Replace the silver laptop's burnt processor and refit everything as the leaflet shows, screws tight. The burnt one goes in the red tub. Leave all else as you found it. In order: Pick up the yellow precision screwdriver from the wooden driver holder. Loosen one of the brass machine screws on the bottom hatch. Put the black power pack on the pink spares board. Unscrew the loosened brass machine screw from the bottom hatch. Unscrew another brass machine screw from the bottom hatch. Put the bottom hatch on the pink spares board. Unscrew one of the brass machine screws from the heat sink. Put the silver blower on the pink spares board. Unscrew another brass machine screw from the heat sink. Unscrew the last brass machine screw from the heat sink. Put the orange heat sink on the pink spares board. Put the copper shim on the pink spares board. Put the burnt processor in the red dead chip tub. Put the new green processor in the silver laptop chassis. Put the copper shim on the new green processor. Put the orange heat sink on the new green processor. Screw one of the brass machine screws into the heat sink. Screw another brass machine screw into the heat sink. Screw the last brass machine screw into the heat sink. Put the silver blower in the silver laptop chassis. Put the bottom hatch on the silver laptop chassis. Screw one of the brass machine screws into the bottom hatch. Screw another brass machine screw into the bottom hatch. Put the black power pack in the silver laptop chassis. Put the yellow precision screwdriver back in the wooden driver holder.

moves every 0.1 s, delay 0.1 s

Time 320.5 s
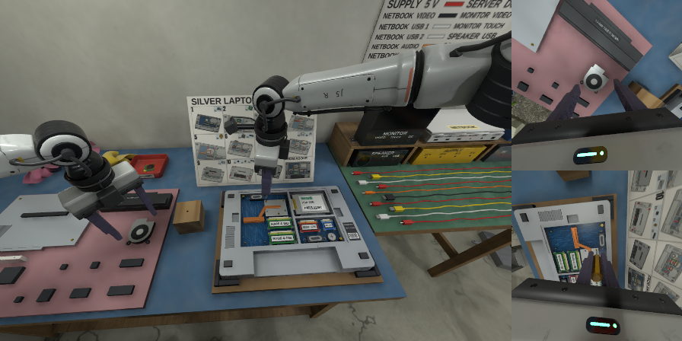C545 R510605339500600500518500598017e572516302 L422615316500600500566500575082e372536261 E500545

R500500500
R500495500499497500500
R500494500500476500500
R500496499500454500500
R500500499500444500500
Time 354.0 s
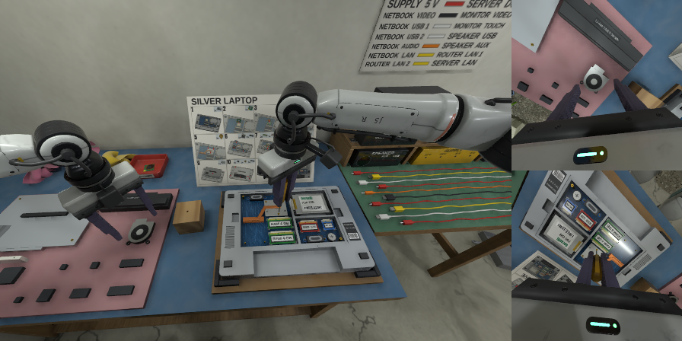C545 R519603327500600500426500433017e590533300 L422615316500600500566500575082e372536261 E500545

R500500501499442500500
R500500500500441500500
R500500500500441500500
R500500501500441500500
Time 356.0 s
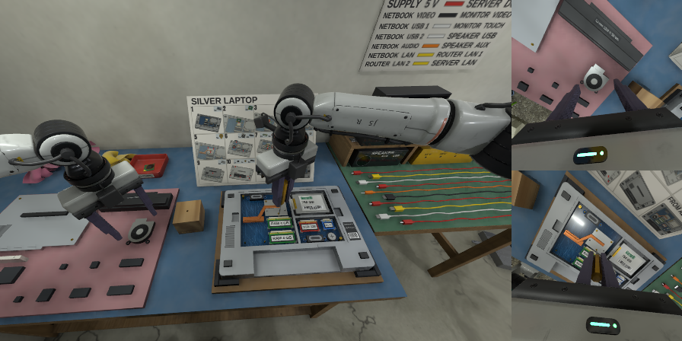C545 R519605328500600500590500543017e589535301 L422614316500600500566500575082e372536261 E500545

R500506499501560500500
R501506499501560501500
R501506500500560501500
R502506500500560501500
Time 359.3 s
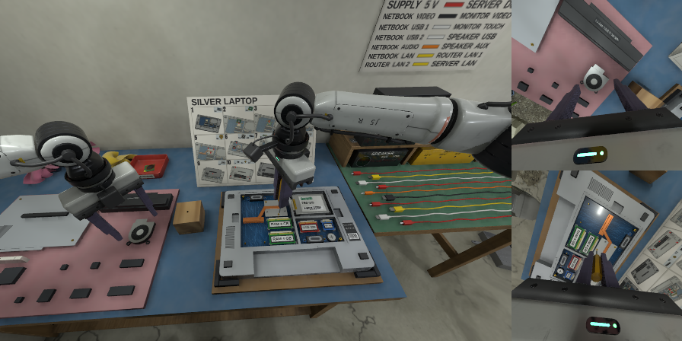C545 R519604327500600499451501587017e589535301 L422615316500600500566500575082e372536261 E500545

R501500499500441500500e502497499
R501500499500441500500
R501500500500441500500
R501500501500441500500
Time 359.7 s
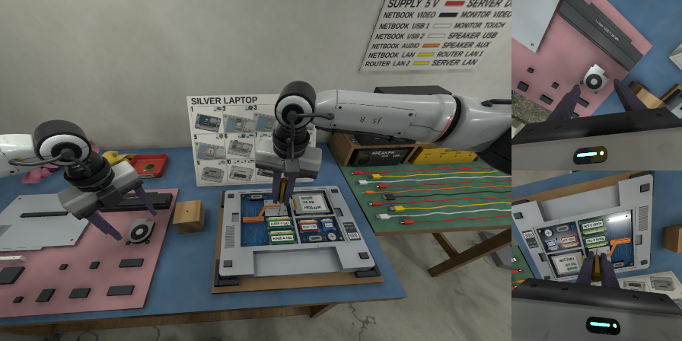C545 R519603327500600500401500516017e589534301 L422614316500600500566500575082e372535261 E500545

R501500500499441500500
R500500500499441500500
R500500500500441500500
R500500501500441501500
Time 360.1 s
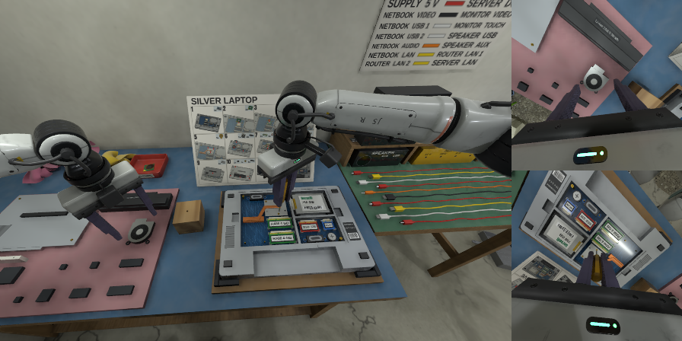C545 R519603327500600500426500433017e589535301 L422614316500600500566500575082e372535261 E500545

R501500501500441500500
R501500501500441500500
R500500500500441500500e500498500
R500500501500441500500
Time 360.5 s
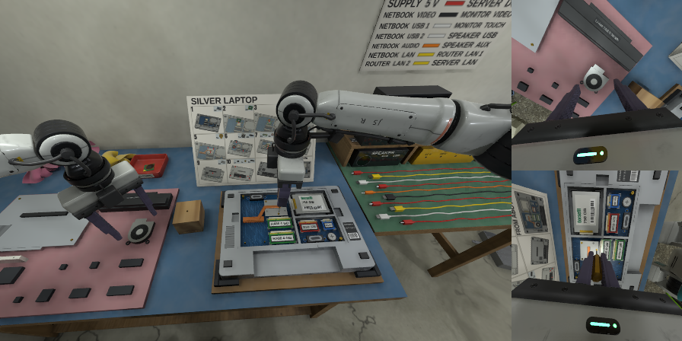C545 R519603327500600500506500400017e590536300 L422614316500600500566500575082e372535261 E500545

R499500501500441500500
R499500500500441500500
R500500500500441500500
R500500500500441500500
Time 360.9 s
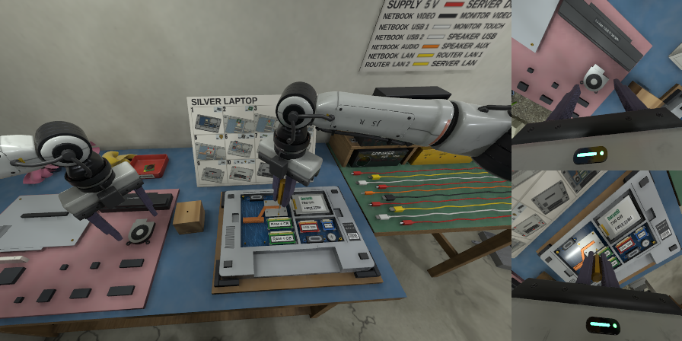C545 R519604327500600500581500442017e590536300 L422615316500600500566500575082e372536261 E500545

R499500501500441499500
R499500500500441499500
R499500500500441500500
R499501500500441500500
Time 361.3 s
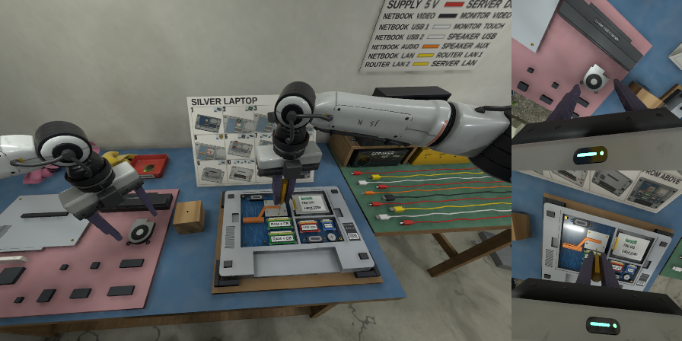C545 R519604327500600500596500527017e589537301 L422615316500600500566500575082e372536261 E500545

R500503500500445500500
R500505499500466500500
R500506500500492500500
R500505501500523500500e501499500
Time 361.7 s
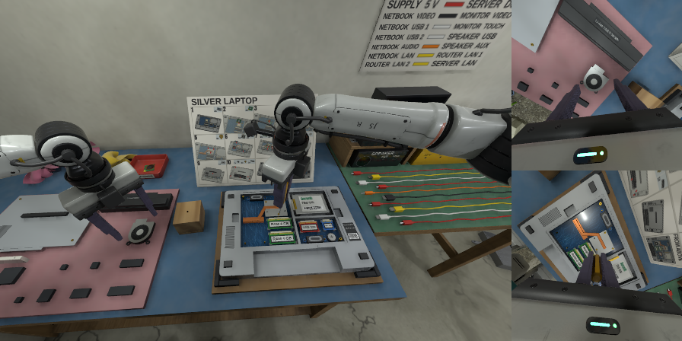C545 R519605327500600500553500585017e589538301 L422615316500600500566500575082e372536261 E500545

R500506502500547500500e500499500
R500506501500558500500
R500506501501560500500
R500506500501560500500
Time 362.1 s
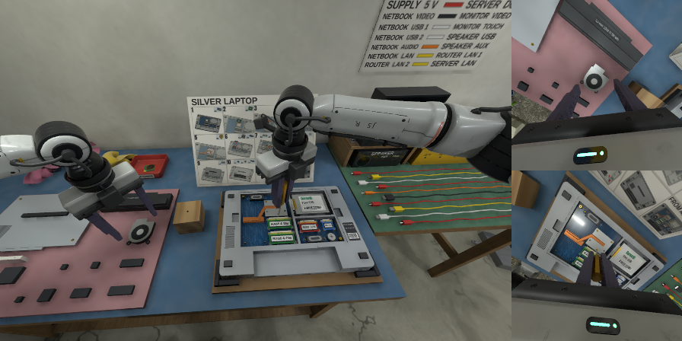C545 R519605328500600499590500543017e589537301 L422615316500600500566500575082e372536262 E500545

R501506500501560500500
R501506500500560500500
R502506499500560501500
R502506499500561500500
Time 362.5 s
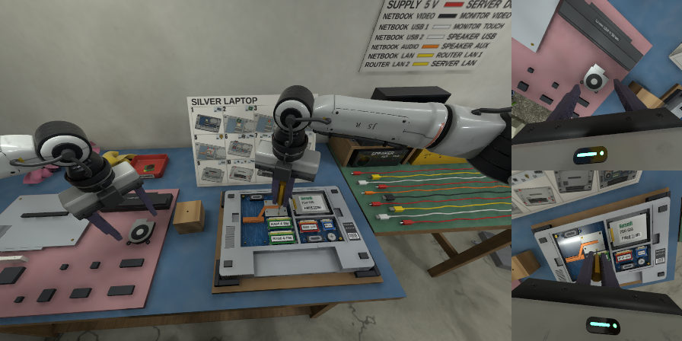C545 R519605328500600500590500457017e589537301 L422615316500600500566500575082e372536262 E500545

R502506500500561500500
R502506500500560500500e501499500
R502506500500560500500
R501506500500560499500
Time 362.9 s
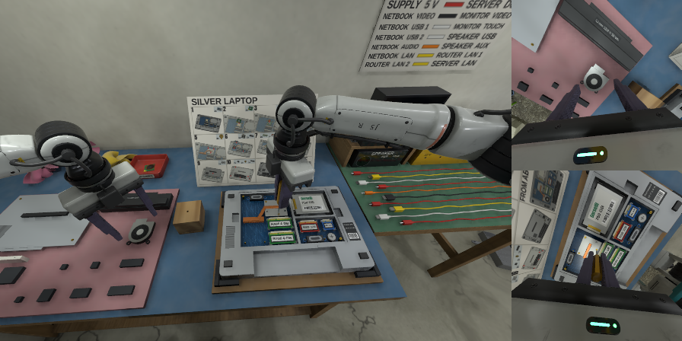C545 R519605327500600500534500406017e590537301 L422615316500600500566500575082e372536262 E500545

R500506500500560499500
R501506500500561499500
R501506499500561500500
R501506499500560500500
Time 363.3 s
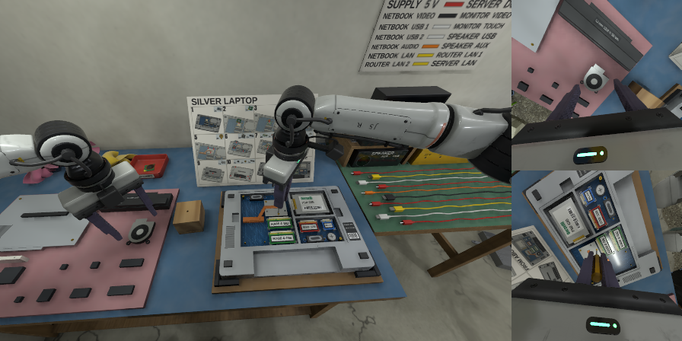C545 R519605327500600500438500421017e589537301 L422615316500600500566500575082e372536262 E500545

R500506499500560500500
R500506499500560500500
R500506499500560500500e501499500
R500506500499560500500
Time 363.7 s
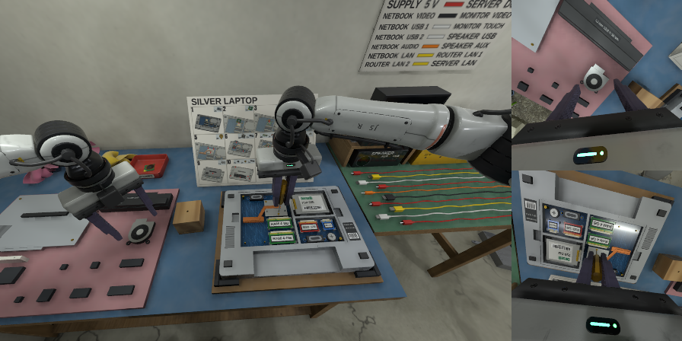C545 R519605327500600501401500488017e589538301 L422615316500600500566500575082e372536261 E500545

R500506500499560500500
R500506500500560500500
R500506500500560500500
R500506500500561500500
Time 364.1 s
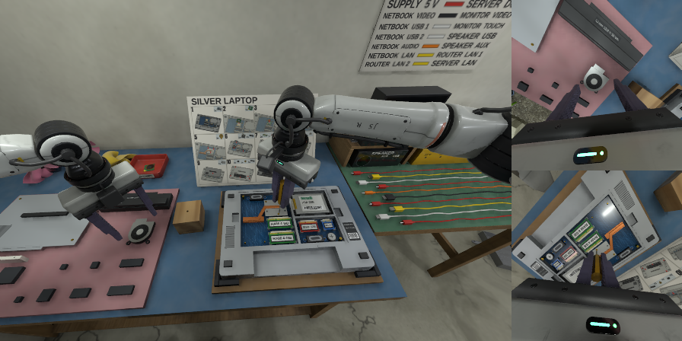C545 R519605327500600501436500577017e589537301 L422615316500600500566500575082e372536261 E500545

R500506500500557500500
R500505500500535501500
R500505500500513501500
hold
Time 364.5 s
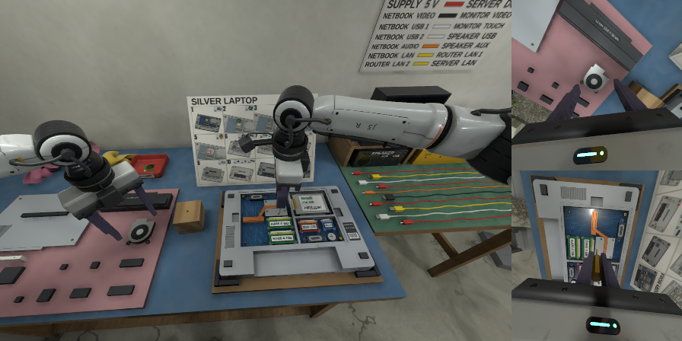C545 R519605327500600501505499600017e589538301 L422615316500600500566500575082e372536261 E500545

hold
R499500500
R499495500499496500500
R499494500499476500500
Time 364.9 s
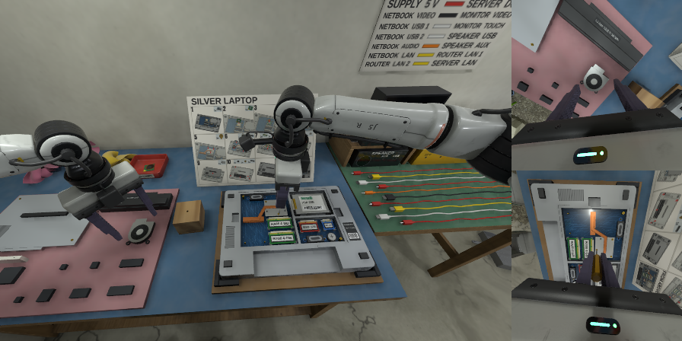C545 R518605327500600500506500600017e589537301 L422615316500600500566500575082e372535261 E500545

R500497500500454500500
R500500500500443500500
R500500500500441500500
R500500499500441500500
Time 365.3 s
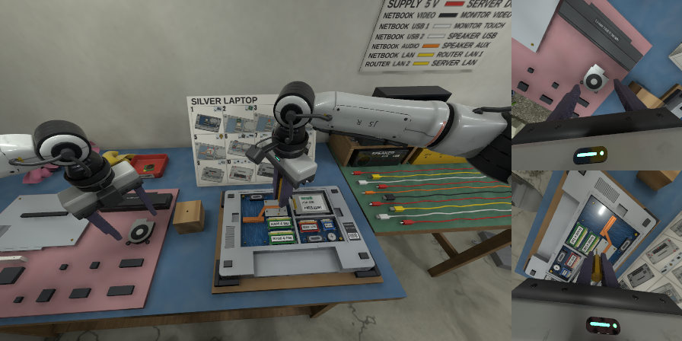C545 R518604327500600500441500581017e589537301 L422615316500600500566500575082e372535261 E500545

R501500499500441500500
R501500500500441500500e501497499
R501500500500441500500
R501500500500441501500
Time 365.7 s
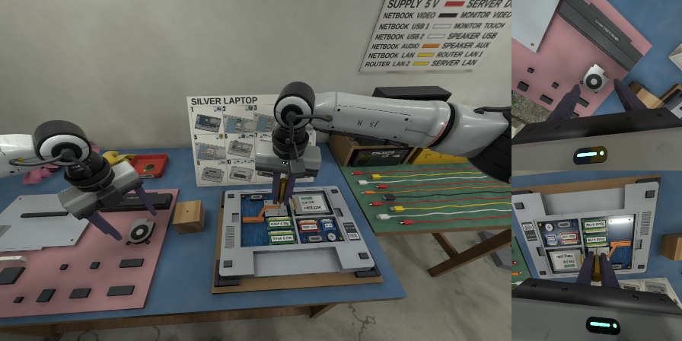C545 R519604327500600500401500516017e589537301 L422615316500600500566500575082e372535261 E500545

R501500500500441501500
R500500500500441500500
R500500500500441500500
R500500501500441500500
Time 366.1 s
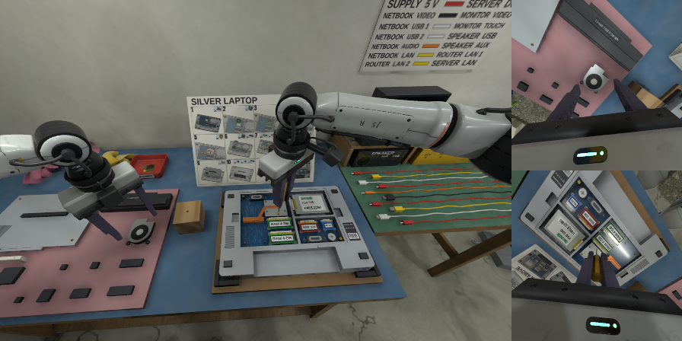C545 R519604327500600500433500425017e590537300 L422615316500600500566500575082e372536261 E500545

R501500501500441500500
R500500501500441500500
R500500501500441500500
R500500501500440500500
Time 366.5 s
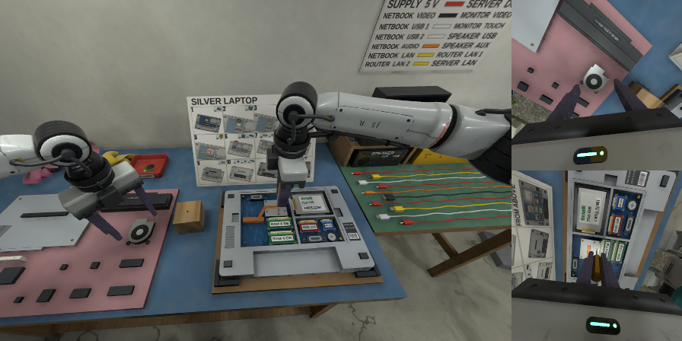C545 R519604327500600500516500401017e590538300 L422615316500600500566500575082e372536261 E500545

R500500500500440499500
R500500500500441499500
R500500501500441500500e499497501
R499500501500441500500
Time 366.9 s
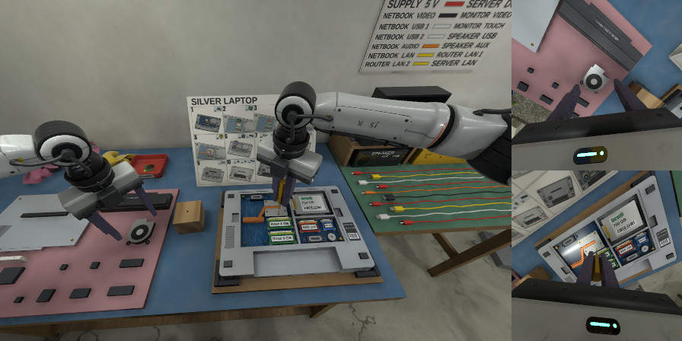C545 R519604327500600500588500452017e589538301 L422615316500600500566500575082e372536261 E500545

R499500500500441500500
R499500499500441500500
R499500500500441500500
R500501500500441500500
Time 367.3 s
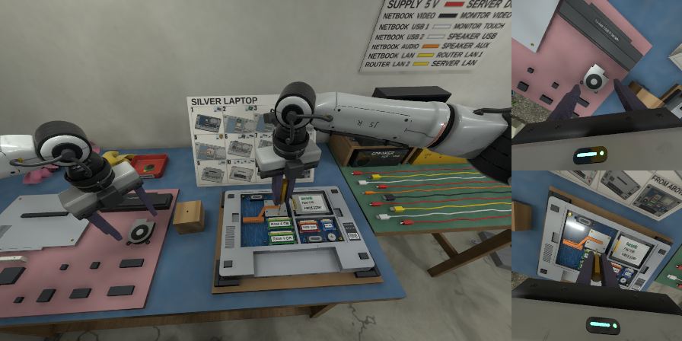C545 R519604327500600500593500538017e589537301 L422615316500600500566500575082e372536261 E500545

R500502500500445500500
R500504500500466500500
R500506500500492500500
R500506501500523500500
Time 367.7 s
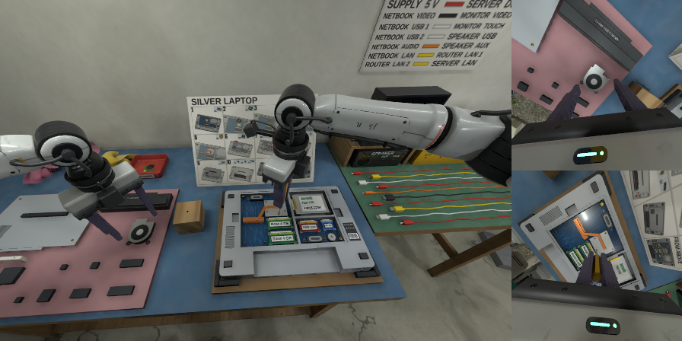C545 R519605327500600500552500585017e589538301 L422615316500600500566500575082e372536261 E500545

R500505501500547499500
R500505501500557499500
R500506500500559500500e500501500
R500506499501560501500e503500499
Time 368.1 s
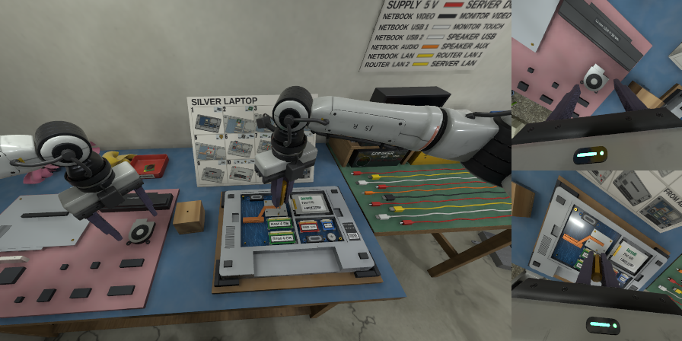C545 R519606328501600500594499534017e588539301 L422615316500600500566500575082e372536262 E500545

R500506499501560501500
R501506499500560501500
R501505499499560501500
R501505499500560501500
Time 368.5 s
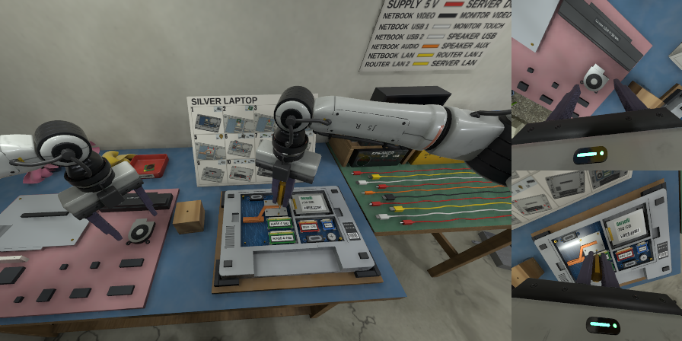C545 R519605328500600501585500448017e589538301 L422615316500600500566500575082e372536261 E500545

R501505499500560500500
R500505500500560500500
R500505500500560501500
R499505500500561501500
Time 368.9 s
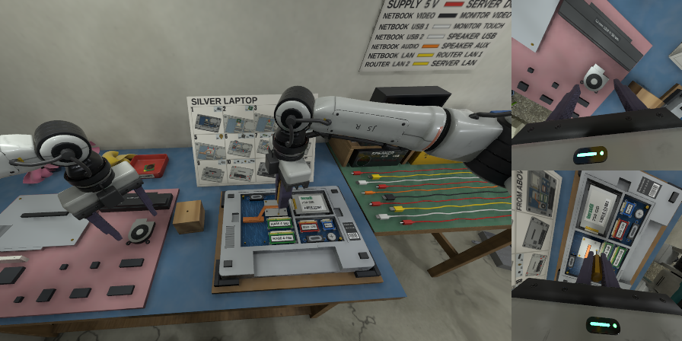C545 R519605328501600500513500401017e589539301 L422615316500600500566500575082e372536261 E500545

R499505500500561501500
R499505500501560500500
R499505500501560500500e500500500
R499505500501561501500
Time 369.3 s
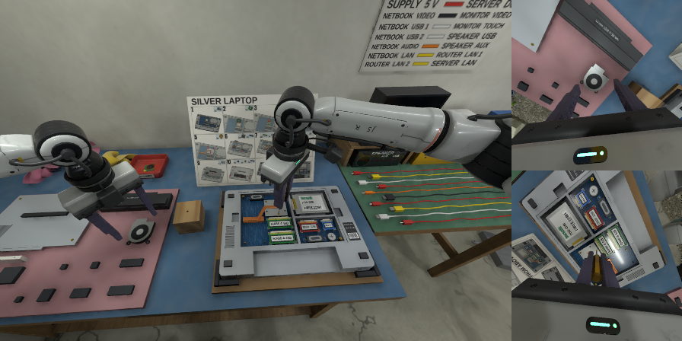C545 R519606327501600500431500428017e589540301 L422615316500600500566500575082e372536262 E500545

R499505500501561501500
R499505501501560500500
R499505501500560500500
R499505501500561500500
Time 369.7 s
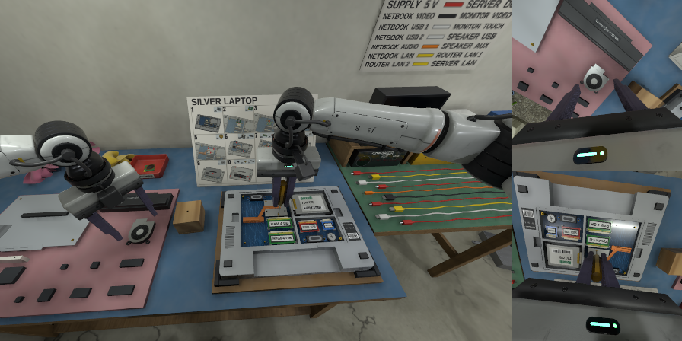C545 R519606327501600500400501509017e589540301 L422615316500600500566500575082e372536262 E500545

R500505501501561500500
R500505501501561500500
R500505501500561500500
R500505502500561500500
